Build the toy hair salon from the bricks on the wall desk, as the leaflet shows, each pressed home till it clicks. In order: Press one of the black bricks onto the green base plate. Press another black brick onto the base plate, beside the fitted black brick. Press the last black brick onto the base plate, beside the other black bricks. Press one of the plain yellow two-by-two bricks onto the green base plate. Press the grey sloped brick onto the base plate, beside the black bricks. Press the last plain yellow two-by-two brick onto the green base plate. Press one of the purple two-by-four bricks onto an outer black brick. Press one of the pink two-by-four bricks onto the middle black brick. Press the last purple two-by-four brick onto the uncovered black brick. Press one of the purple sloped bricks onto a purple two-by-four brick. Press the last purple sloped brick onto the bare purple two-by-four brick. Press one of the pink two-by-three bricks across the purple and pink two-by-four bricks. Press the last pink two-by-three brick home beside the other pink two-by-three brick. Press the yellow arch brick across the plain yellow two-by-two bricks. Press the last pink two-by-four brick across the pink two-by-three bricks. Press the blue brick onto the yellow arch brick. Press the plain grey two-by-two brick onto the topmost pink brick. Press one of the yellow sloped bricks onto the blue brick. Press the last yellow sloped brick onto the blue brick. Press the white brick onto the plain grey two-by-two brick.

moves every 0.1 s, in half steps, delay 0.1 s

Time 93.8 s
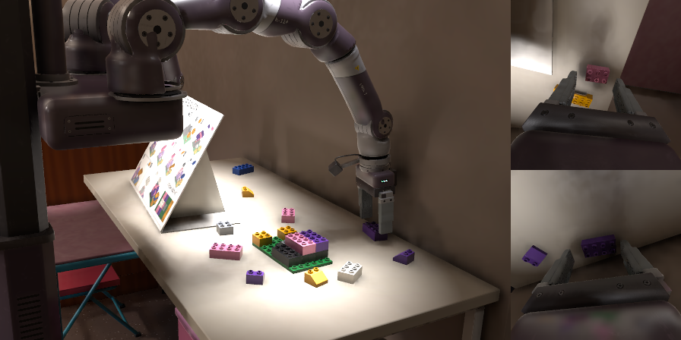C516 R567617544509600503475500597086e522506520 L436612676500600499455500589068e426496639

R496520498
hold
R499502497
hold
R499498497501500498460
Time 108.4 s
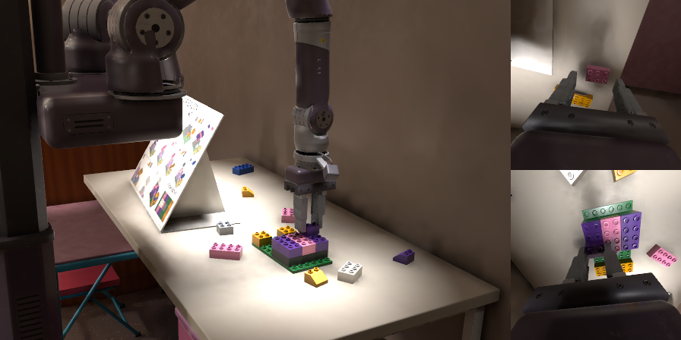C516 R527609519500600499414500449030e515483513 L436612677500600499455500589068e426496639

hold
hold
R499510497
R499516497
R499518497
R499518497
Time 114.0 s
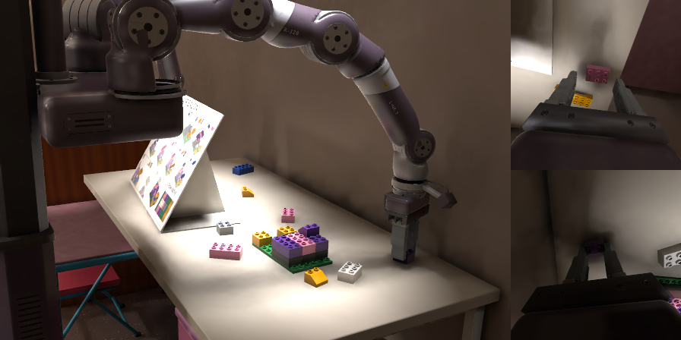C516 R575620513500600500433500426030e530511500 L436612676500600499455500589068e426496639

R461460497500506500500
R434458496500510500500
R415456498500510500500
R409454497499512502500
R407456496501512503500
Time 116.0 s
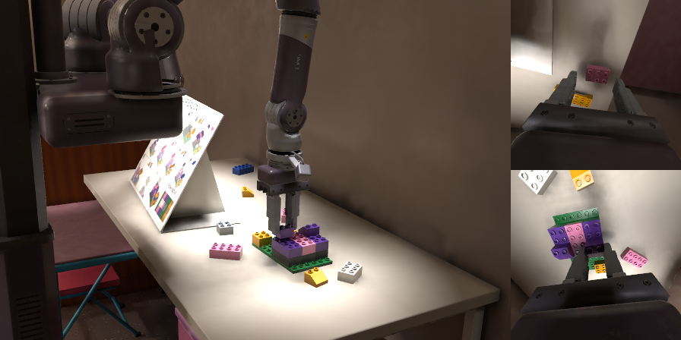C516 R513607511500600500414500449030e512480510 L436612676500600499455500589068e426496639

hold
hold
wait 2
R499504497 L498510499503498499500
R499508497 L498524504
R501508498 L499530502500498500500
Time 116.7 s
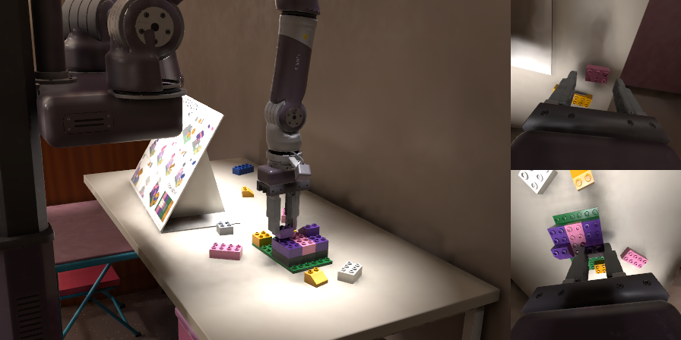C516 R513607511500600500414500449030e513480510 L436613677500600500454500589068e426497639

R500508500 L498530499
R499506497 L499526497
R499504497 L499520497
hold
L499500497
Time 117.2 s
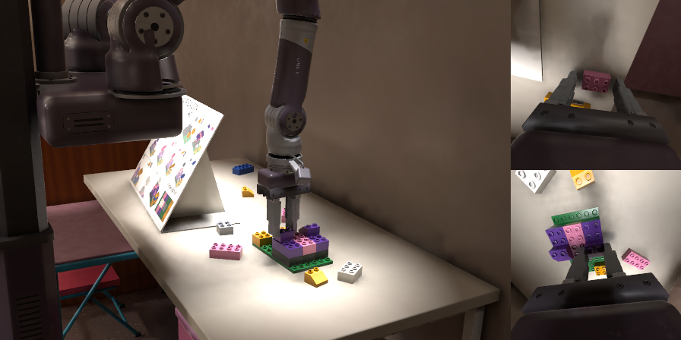C516 R513609511500600500414500449030e513482510 L435621677500600500454500589068e426505640

L501498498
hold
R499506497 L501498498500500500460
R499510497 L499496497500500500460
R499516497 L499496497500500500460
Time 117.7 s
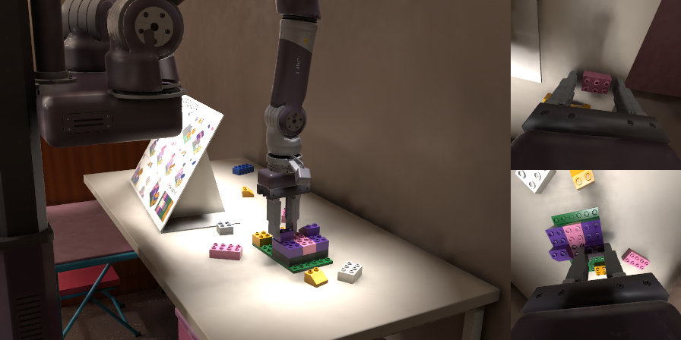C516 R513609511500600500414500449030e513482510 L436622677500600500454500589068e426506640

R499518497
R497518496
R497520496 L501498498502500501460
L501498498502500501490
L501498498500500500490
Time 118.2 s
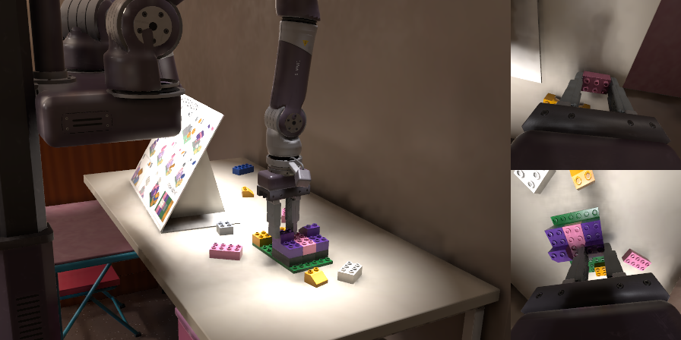C516 R513610511500600500414500449030e513483511 L435621677500600500453500589047e426505640

L501498498500500500490
hold
hold
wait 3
L504498500
hold
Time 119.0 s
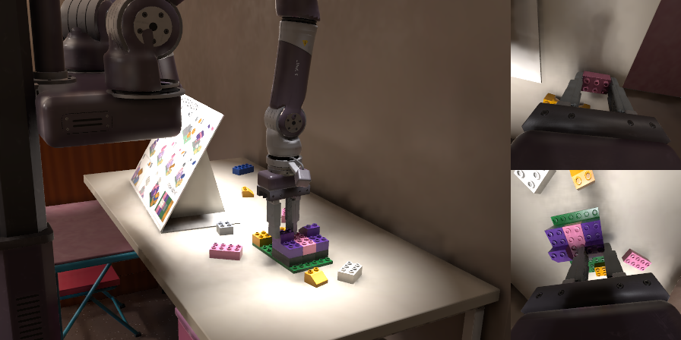C516 R513610511501600500414500449030e513483511 L435621677500600500453500589047e426505640

hold
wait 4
R497510496
R497502496500500500510
R497500496
hold
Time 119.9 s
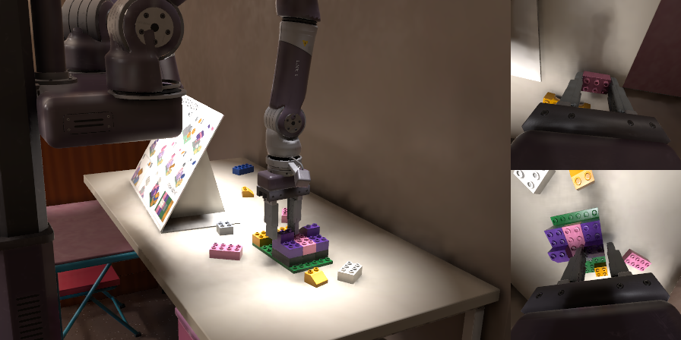C516 R513610511501600500414500449040e513483511 L436621677500600500454500589047e427506640

hold
R498494499 L497496496
R499476497 L499480497
R498458495502502501510 L503464499
R497462480502506501500 L518456505500506500500
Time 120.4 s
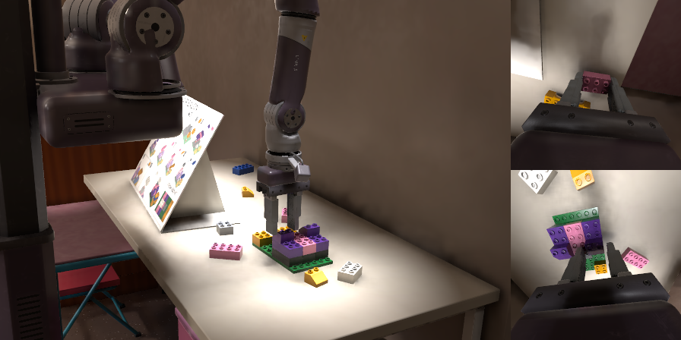C516 R513606511501600500414501449040e512480510 L436619678500600500453500589047e426504640

R497474462500512500500 L536454513500512500500
R495488441500520500500 L564460521500518500500
R494496426500528500500 L585466523500520500500
R492506414499532502500 L597474513500520500500
R491512407499534502500 L604478501501518498500
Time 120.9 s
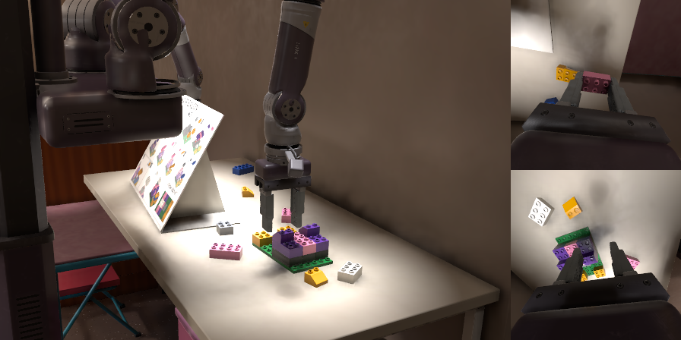C516 R512601497501600501406501465050e513474499 L452608683499600500466500594047e434500638

R488518403500536500500 L603482480
R488520403498536499500 L597482459
R490520408498534499500 L585482439501494498500
R491520418497530501500 L575484424499486497500
R492520434497524501500 L564484414498480499500
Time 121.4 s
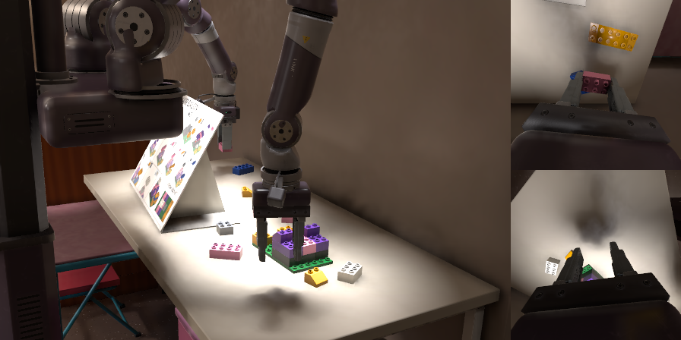C516 R510606472500600501400500497050e516479472 L478604673500600501469499595047e449499631

R495516454498516499500 L554484407498476499500
R494508477498508499500 L548484401498472499500
L542484400498470499500
L537486397498468499500
R500500500 L532488397498466499500
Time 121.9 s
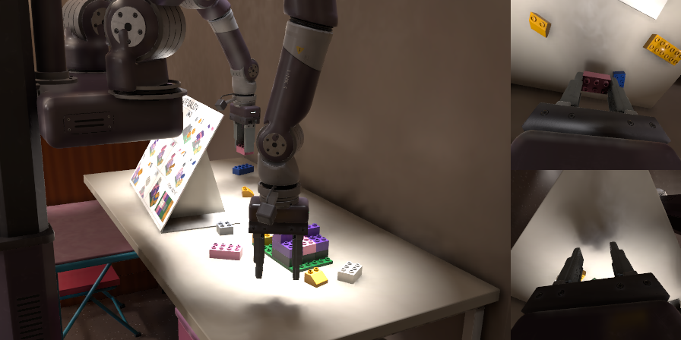C516 R509609464500600500400500507050e515482461 L493600647500600501447499585047e460488618

L531490394498464499500
L530494393496466498500
R498498499 L528498392496466498500
L525500393498464499500
L525500393498464499500
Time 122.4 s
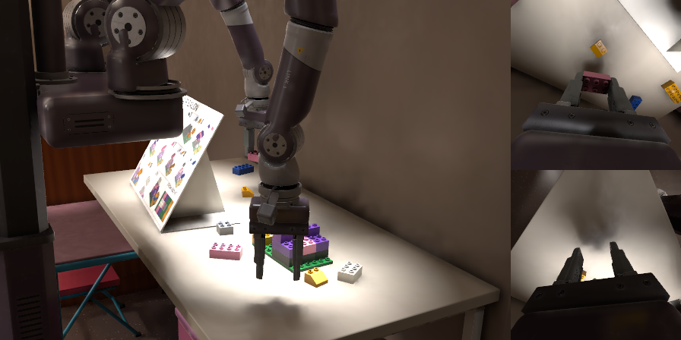C516 R509609464500600500400500507050e515482462 L502598618500600501422499563047e469481602

L526500392498464499500
L525498393498464499500
L523500392496464498500
L525500393496464498500
L525500393498464499500
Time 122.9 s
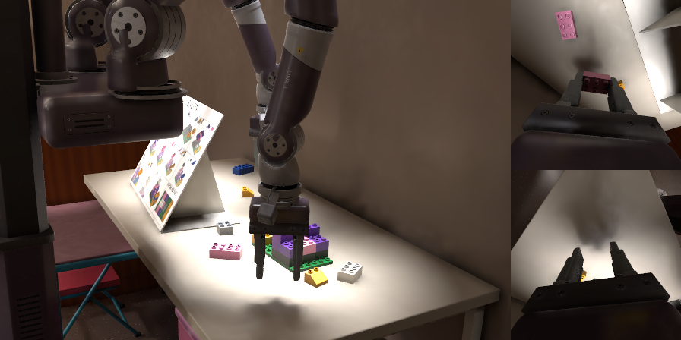C516 R509609464500600500400500507050e515482462 L509598589500600501406500534047e475479583

L525500393498464499500
L523500394498466499500
L523498394496466500500
L525498393496466498500
L526498392498464499500
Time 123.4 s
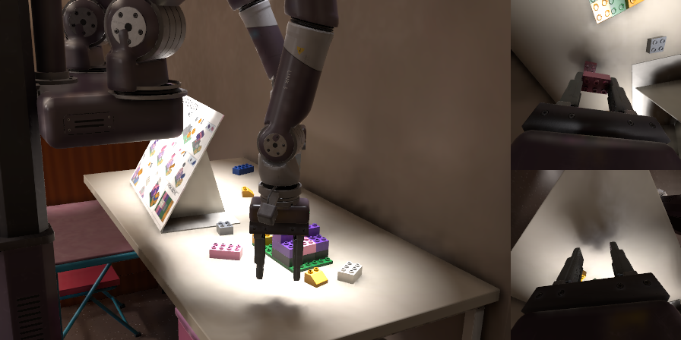C516 R509609464500600500400500507050e515482462 L517598560500600501400500502047e479481563

L525500393498466499500
L524500395498468499500
L525500393498466499500
L524502395498466499500
L525504398496468498500
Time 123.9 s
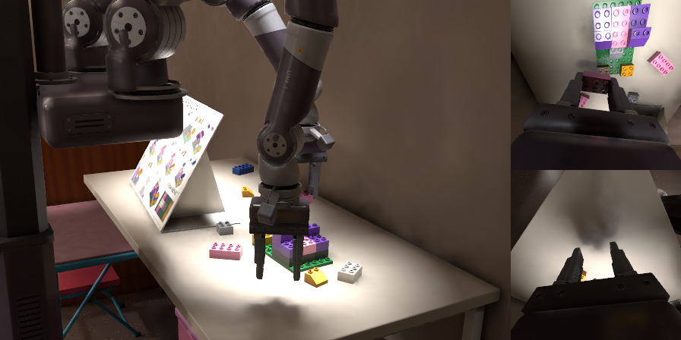C516 R509609464500600500400500507050e515482462 L524598531500600501405500470047e480488545

L523510410496474498500
L518514428498478499500
L512512448498484499500
L508508468498490499500
L503506486498494499500
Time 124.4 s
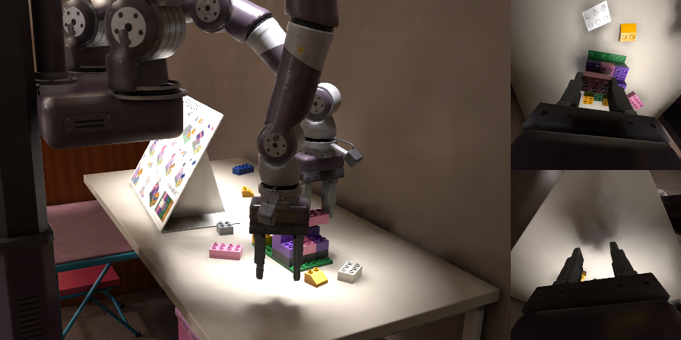C516 R509609464500600500400500507050e515482462 L529601511499600501413500451047e480500533

L499506497
hold
hold
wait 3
R498498504 L494498503
hold
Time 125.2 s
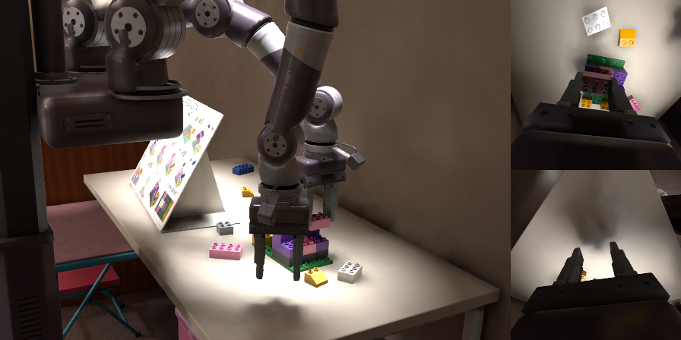C516 R509609464500600500400500507050e515482462 L530603510500600500413500450047e480503533

R496498503500502500500 L496498503
hold
hold
hold
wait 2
L499506502
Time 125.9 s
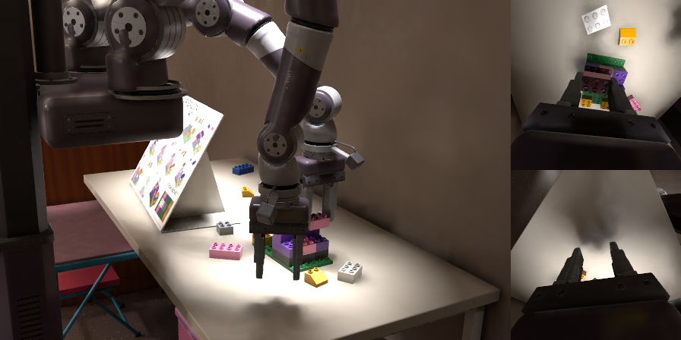C516 R509609464500600500400500508050e515482462 L529603510500600500413500450047e480502533

L499514502
L499518502
L497518501
L496516503
L496514503
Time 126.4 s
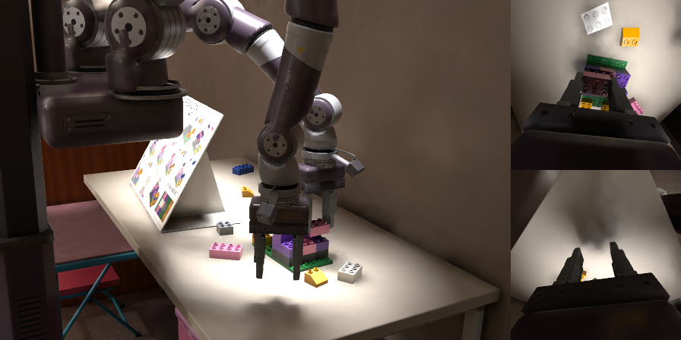C516 R509609464500600500400500508050e515482462 L530607510500600500413500450047e480506533

L497510501
L497506501
L497506501
hold
L497504501
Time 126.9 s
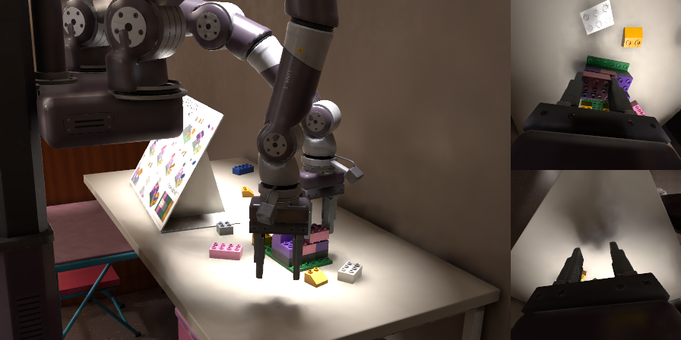C516 R509609464500600500400500508050e515482462 L530609510500600500413500450047e480509533

hold
hold
L497512501
L497518501
L496520503
L496520503500500500500
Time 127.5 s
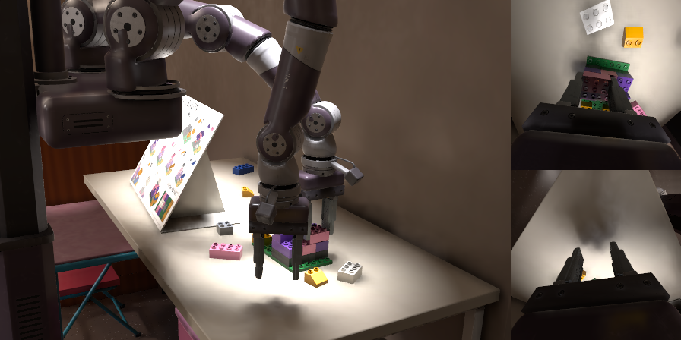C516 R509609465500600500400500508050e515482462 L530610510500600500413500450047e480510533

hold
hold
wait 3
L496510503
L496502503500500500510
L496500503
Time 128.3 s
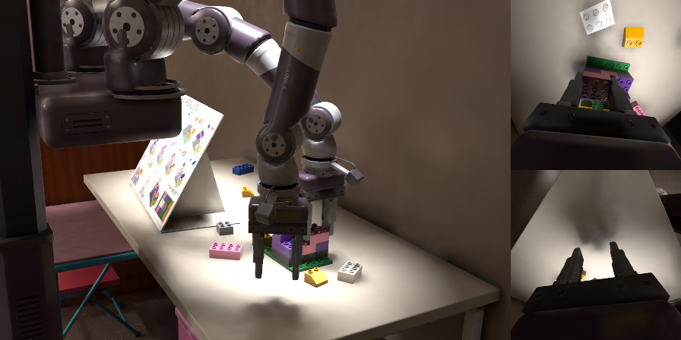C516 R508609464500600500400500508050e515482462 L530610510500600501413500450047e480510533

L497498501
hold
L496492500
L497474501
L498456504499500497495
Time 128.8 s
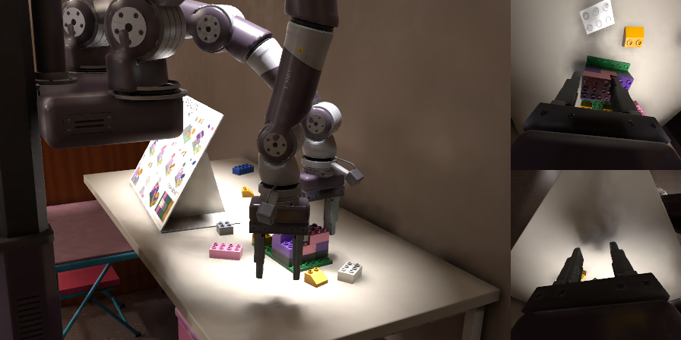C516 R509609464500600500400500508050e515482462 L529610510499600501414500450057e480509533

L491458518
L480470537500502500500
L472482560
R498496504500500500495 L466488577500502500500
R500490518 L460494587502504501500
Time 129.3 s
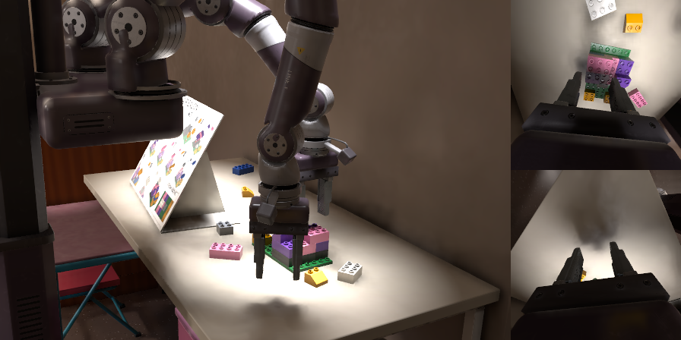C516 R509609464500600500400500508050e515482462 L526602518501600500413501451052e479495537

R503484538 L455498596502504501500
R504478561 L454502598500504500500
R504474577 L456504599500504500500
R505472589 L456504599502504501500
R508474595 L454504598502504501500
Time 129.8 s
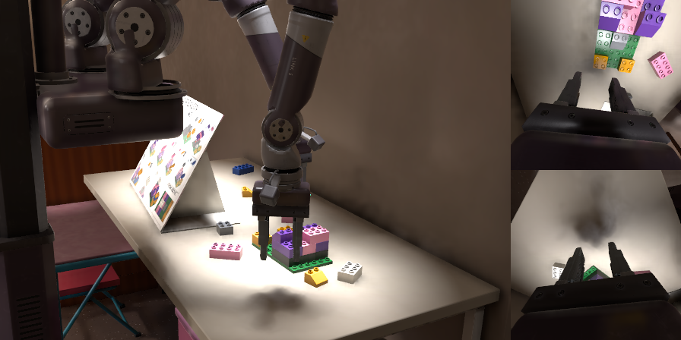C516 R510605477500600500400500508045e516478476 L515602543501600499411501454052e478485551

R508474600 L456506599502504501500
R508476600 L457506597502504501500
R507484597 L454506598502504501500
R508488600 L455508601502504501500
R508494600 L456508599502504501500
